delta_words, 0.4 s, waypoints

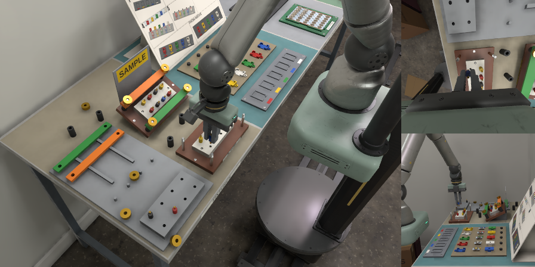R 38 665 547, -1 100 -1, -83 0 55, 11. Base. Camera 755, 1 77 64, 100 -2 0

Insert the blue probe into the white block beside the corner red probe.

R right 31 down 23 away 59 tipaway 0 close 4 B500500500
